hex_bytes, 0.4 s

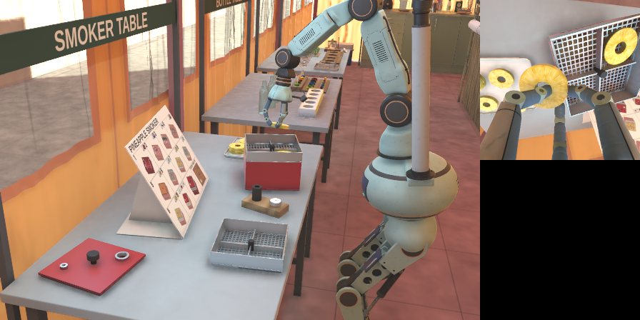R 154 589 1893, -14 98 -14, -66 -20 -73, 25, tips 0 -22 147, 17 10 146, -18 10 146. Base. Camera 785, 1 37 93, 100 -2 0

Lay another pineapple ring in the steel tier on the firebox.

A729BF8C67797F580AED9800800800800800800800800800800800800
